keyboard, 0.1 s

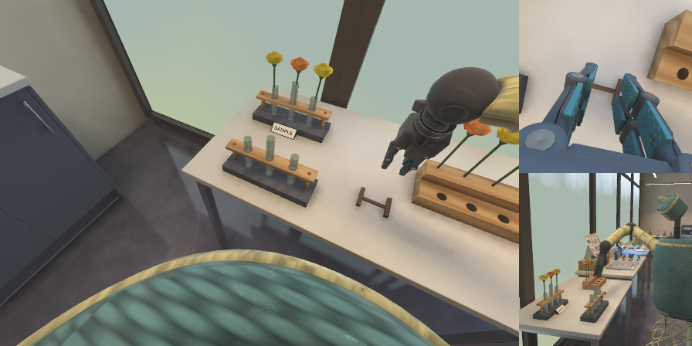R 350 432 379, 12 96 25, 88 1 -48, 31. Camera 601, 0 79 62, 100 0 0

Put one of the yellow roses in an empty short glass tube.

> d24 f1 s4 i1 l1
